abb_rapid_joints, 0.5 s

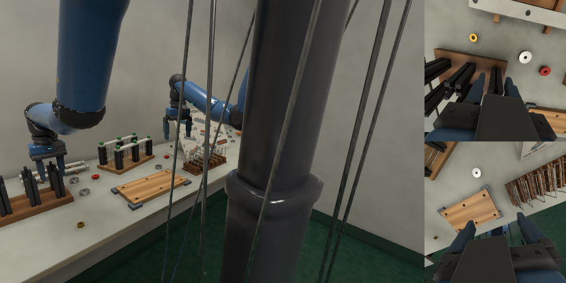R joints -20 9 104 0 -113 20, 455 -76 201, 0 0 -100, 0 -100 0, 94. L joints 20 21 65 0 -86 -5, 531 380 78, 0 0 -100, 26 -97 0, 45. Torso joints 820. Base. Camera -306 280 439, 77 -56 -30, -57 -82 7
T_ROB_R: MoveAbsJ [-20.4,9.0,104.5,0.0,-113.5,20.4], vmax, fine, tool0;
T_ROB_R: g_MoveTo 94.0;
T_ROB_L: MoveAbsJ [20.0,21.3,65.0,0.0,-86.4,-4.9], vmax, fine, tool0;
T_ROB_L: g_MoveTo 44.6;
Set_torso [819.9];
Set_base [0.0,0.0,0.0];

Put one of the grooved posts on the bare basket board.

T_ROB_R: MoveAbsJ [-20.4,9.0,104.4,0.0,-113.5,20.4], vmax, fine, tool0;
T_ROB_L: MoveAbsJ [19.9,21.7,63.3,0.0,-85.2,-4.9], vmax, fine, tool0;
T_ROB_L: g_MoveTo 0.0;
Set_base [0.0,-0.2,0.0];
